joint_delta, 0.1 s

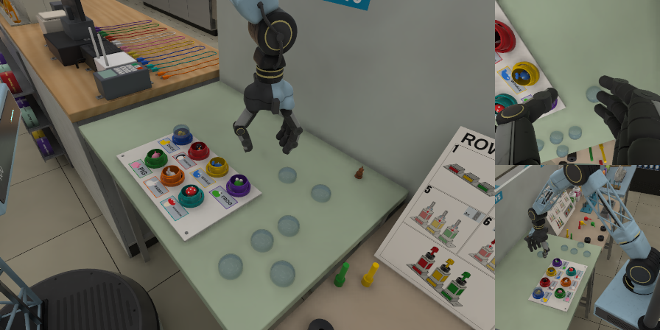R joints -5 38 -10 107 10 35 2, 709 -38 97, 3 -1 -100, 97 -25 3, 72, tips 0 -49 176, 30 46 178, 0 46 178, -30 46 178. Torso joints 531. Base. Camera 381 -567 548, 35 67 -65, 90 -44 2

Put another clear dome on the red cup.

R533532505459500505475501t500499500i500500500m500500500r500500500 B500500500
